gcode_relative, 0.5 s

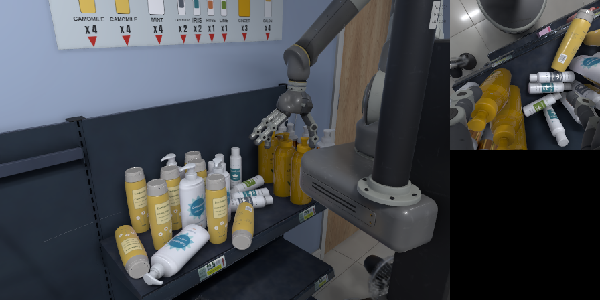R 477 -44 263, 1 8 -100, 22 97 8, 138, tips 0 -82 176, 30 125 157, 0 79 178, -30 124 157. Base. Camera -368 568 601, 86 -38 -33, -41 -91 -3

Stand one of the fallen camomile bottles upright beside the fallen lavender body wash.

G91 G1 X-40.8 Y120.4 Z-2.0 A0.1 B0.1 C3.7 S105.7
M100 (thumb) 0.0 11.6 0.8
M100 (middle) 0.0 -18.7 0.2
